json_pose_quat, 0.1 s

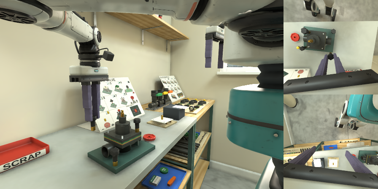R 321 -280 1150, 0 0 -100, 0 100 0, 128. L 498 255 969, 0 0 -100, -37 93 0, 24. Base. Camera 11 480 1113, 73 -67 -13, -68 -73 0
{"right": {"position": [0.321, -0.280, 1.150], "rotation": [0.000, 0.000, -1.000, -0.001], "gripper": 0.128}, "left": {"position": [0.498, 0.255, 0.969], "rotation": [0.000, -0.191, 0.982, -0.001], "gripper": 0.024}, "base": [0.000, 0.000, 0.000]}

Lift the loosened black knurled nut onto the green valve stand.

{"right": {"position": [0.322, -0.280, 1.150]}, "left": {"position": [0.499, 0.257, 0.940], "rotation": [0.000, 0.043, 0.999, -0.001], "gripper": 0.016}}
